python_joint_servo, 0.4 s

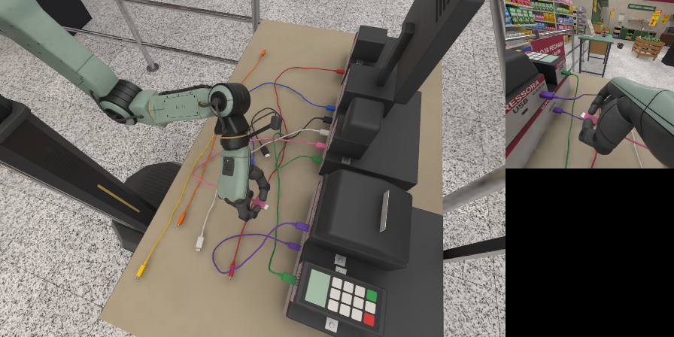R joints 88 25 89 -41 -91 97, -42 -645 112, -6 -47 -88, -100 10 2, 4, tips 25 39 129, 24 70 131, 8 54 75, -14 52 67. Torso joints 654. Base. Camera -219 -719 679, 42 20 -89, 35 -94 -5
arm.servo_j([1.541, 0.436, 1.561, -0.715, -1.587, 1.695])
arm.gripper.move(0.004)
arm.move_thumb(0.025, 0.039, 0.129)
arm.move_index(0.024, 0.070, 0.131)
arm.move_middle(0.008, 0.054, 0.075)
arm.move_ring(-0.014, 0.052, 0.067)
torso.move(0.654)
base.move(0.000, 0.000, 0.000)

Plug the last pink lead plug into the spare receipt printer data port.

arm.servo_j([1.614, 0.250, 1.702, -0.684, -1.507, 1.670])
arm.gripper.move(0.000)
arm.move_thumb(0.027, 0.061, 0.117)
arm.move_index(0.028, 0.051, 0.119)
